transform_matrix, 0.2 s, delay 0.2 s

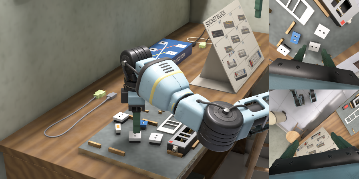R 428 61 324, 0 0 -100, 0 100 0, 110. L 370 648 78, 1 -1 -100, -86 51 -1, 52. Base. Camera -617 1253 733, 77 -47 -42, -52 -85 0
right matrix: -1.000 0.000 0.001 0.428 0.000 1.000 0.000 0.061 -0.001 0.000 -1.000 0.324; gripper: 0.110
left matrix: -0.515 -0.857 0.011 0.370 -0.857 0.515 -0.009 0.648 0.002 -0.014 -1.000 0.078; gripper: 0.052
base: 0.000 0.000 0.000

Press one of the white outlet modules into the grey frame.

right matrix: -1.000 0.000 0.000 0.428 0.000 1.000 0.000 0.061 0.000 0.000 -1.000 0.324
left matrix: -0.539 -0.842 0.014 0.371 -0.842 0.539 -0.002 0.651 -0.006 -0.013 -1.000 0.076
